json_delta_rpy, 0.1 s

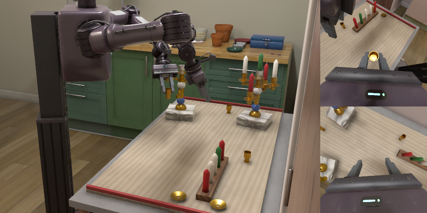R 523 -86 235, 41 1 -91, 2 -100 0, 70. L 383 8 235, 5 -71 -71, -100 -7 -1, 28. Base. Camera 101 -1523 729, 15 93 -34, 99 -16 1

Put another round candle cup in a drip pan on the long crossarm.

{"right": {"position": {"x": 2.5, "y": -21.8, "z": -4.0}, "rotation": {"roll": 0.0, "pitch": 1.5, "yaw": -3.8}}, "left": {"position": {"x": 8.3, "y": 17.5, "z": 13.0}, "rotation": {"roll": 0.0, "pitch": 0.0, "yaw": -0.4}, "grip": 0.17}}
